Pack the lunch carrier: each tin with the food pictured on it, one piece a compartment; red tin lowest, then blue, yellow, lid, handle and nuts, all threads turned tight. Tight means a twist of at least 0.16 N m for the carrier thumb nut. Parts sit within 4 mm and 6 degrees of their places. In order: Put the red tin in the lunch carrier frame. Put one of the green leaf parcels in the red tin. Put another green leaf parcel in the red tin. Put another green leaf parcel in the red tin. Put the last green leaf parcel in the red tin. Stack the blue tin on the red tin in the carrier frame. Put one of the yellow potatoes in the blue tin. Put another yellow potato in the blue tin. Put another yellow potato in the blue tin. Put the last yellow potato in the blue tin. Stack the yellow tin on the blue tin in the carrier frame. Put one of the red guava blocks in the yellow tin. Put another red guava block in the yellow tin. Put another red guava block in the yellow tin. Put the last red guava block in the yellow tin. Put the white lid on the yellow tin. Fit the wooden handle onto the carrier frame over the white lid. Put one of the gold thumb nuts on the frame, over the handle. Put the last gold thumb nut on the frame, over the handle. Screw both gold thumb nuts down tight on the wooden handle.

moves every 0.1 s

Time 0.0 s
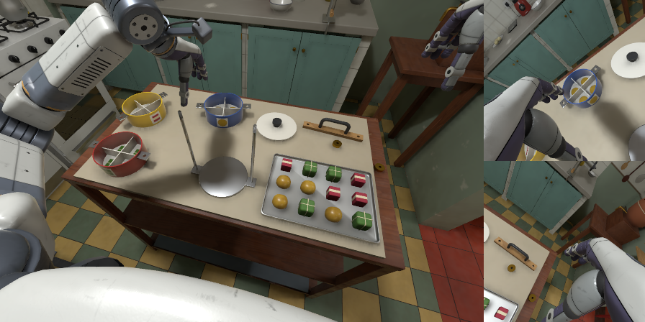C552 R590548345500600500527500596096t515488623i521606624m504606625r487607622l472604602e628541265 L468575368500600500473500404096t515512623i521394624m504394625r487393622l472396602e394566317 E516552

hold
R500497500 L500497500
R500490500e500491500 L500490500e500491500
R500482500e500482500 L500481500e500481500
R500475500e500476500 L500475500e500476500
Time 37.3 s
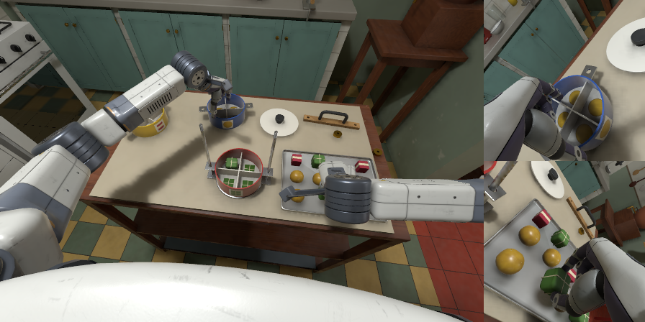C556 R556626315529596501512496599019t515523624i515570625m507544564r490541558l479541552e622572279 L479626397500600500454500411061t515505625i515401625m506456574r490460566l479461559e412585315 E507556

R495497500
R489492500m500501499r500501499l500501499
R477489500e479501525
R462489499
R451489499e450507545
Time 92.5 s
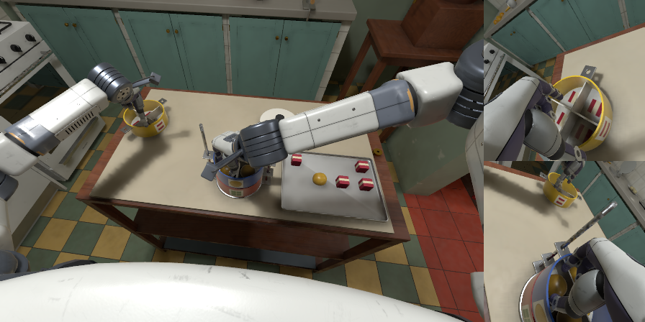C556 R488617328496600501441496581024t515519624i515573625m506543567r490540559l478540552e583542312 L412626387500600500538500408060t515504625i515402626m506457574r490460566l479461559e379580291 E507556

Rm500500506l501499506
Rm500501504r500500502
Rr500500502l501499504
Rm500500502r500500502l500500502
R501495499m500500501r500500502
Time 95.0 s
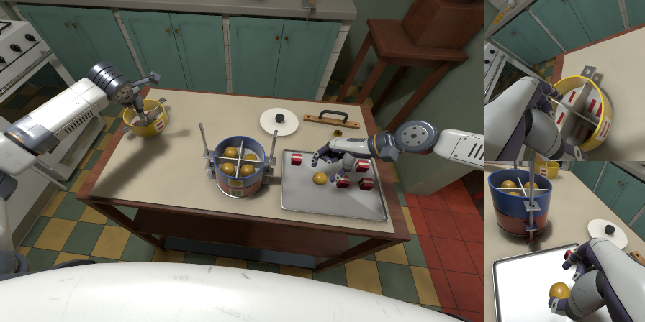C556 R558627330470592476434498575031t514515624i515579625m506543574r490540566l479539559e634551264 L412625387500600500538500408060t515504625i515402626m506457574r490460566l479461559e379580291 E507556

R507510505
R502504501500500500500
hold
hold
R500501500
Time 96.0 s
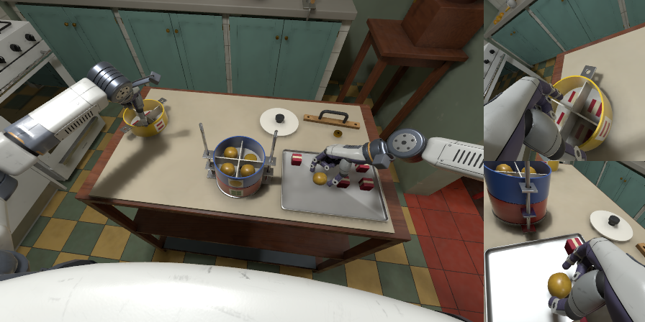C556 R559635331470592475434498575031t514515624i515579625m506543574r490540566l479539559e633556266 L412626387500600500538500408060t515504625i515402626m506457574r490460566l479461559e379580291 E507556

hold
hold
Rt501505500i500495500
hold
Rt500505500i500495500
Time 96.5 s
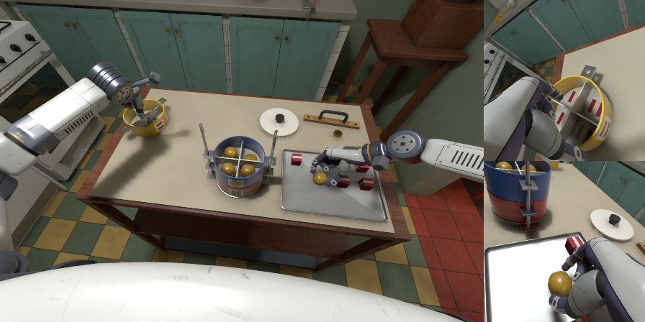C556 R559637331470592476434498575025t515519624i515575625m506543574r490540566l479539559e633556266 L412626387500600500538500408060t515504625i515402626m506457574r490460566l479461559e379580291 E507556

Rt500504500i500495500
Rt500504500i500495500
Rt500504500i500495500
Rt500501500i500498500
Rt500505499i500495499m500500499r500500499l500500499
Rt501508498i501491498m500500497r500500497l500500497
R500497500l501500497
R500494500t501509498i501491498m500500497r500500497
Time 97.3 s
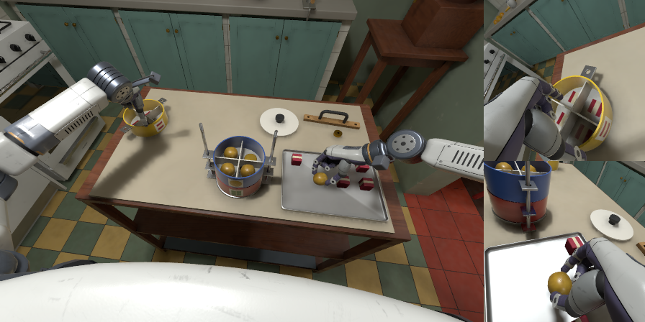C556 R559636331470592476434498575019t515523624i515570625m506543571r490540563l479539557e633556266 L412626387500600500538500408060t515504625i515402626m506457574r490460566l479461559e379580291 E507556

R500486500m500500497r500500497l501501498e501490499
R500480500m500500497l500500498
R500478501m500500497r500500497l500500498
R500482500m500500497r500500497l500500498
R500488500
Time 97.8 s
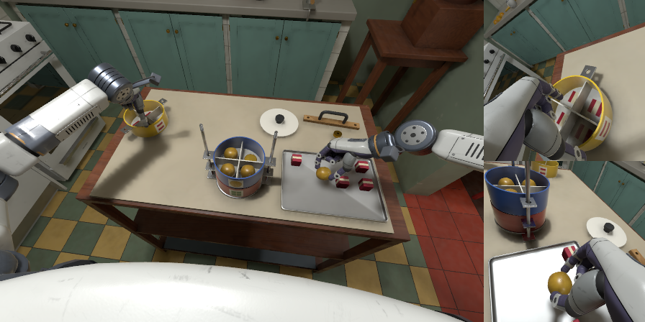C556 R559628331470592476434498575019t515523624i515570625m506544567r491540559l479540554e634552265 L412626387500600500538500408060t515504625i515402626m506457574r490460566l479461559e379580291 E507556

Rm500500497r499501498l500501498
hold
hold
R496490501t500509499m500501498r500501499l500501499
R491478502
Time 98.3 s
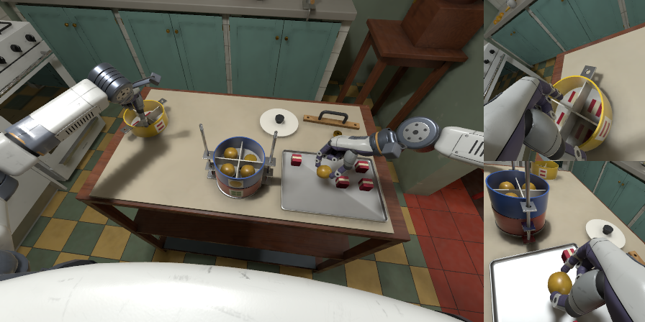C556 R558625331470592476434498575019t515523624i515570625m506544563r490541557l478541552e634551264 L412626387500600500538500408060t515504625i515402626m506457574r490460566l479461559e379580291 E507556

R482463503
R474455504500501500500t501509498r500501499e495478510
R470450505e494475512
R469449506e492475514
R470449506e490476515
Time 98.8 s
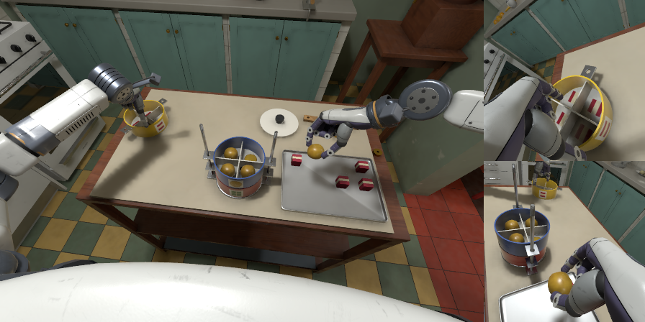C556 R547604333470592476435498576019t515523624i515570625m506545563r490542556l478542551e632541269 L412627387500600500538500408060t515504625i515402626m506457574r490460566l479461559e380580291 E507556

R469448506500501500500e488474516
R469449506e487475516
R469450505e485473516
R465452507500501501500e481472519
R461458507e476472522
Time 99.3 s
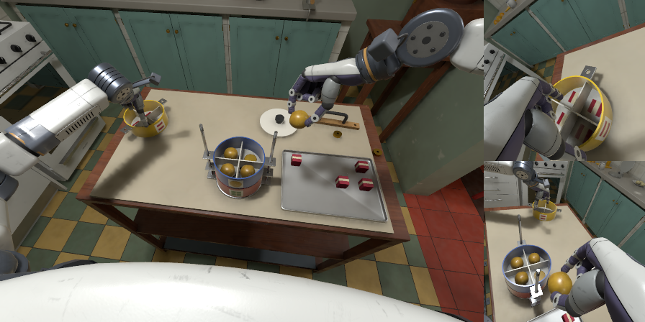C556 R528576337469592477436498577019t515523624i515570625m506545563r490542556l478542551e624528277 L412626387500600500538500408060t515504625i515402626m506457574r490460566l479461559e379580291 E507556

R458472508500501500500
R458485508500501500500
R458500508
R462513508e471491525
R471533506500501500500
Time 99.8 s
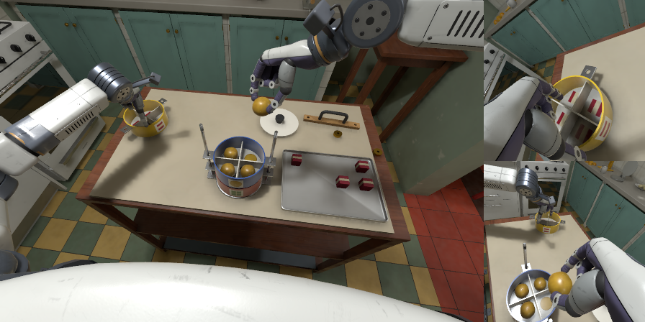C556 R508574340469592477437498577019t515523624i515570625m506545563r490542556l478542551e610519290 L412626387500600500538500408060t515504625i515402626m506457574r490460566l479461559e379580291 E507556

R482548504500502500500
R493557501
R499559500e492517514
R501558500e491515513
R501552500e490514512
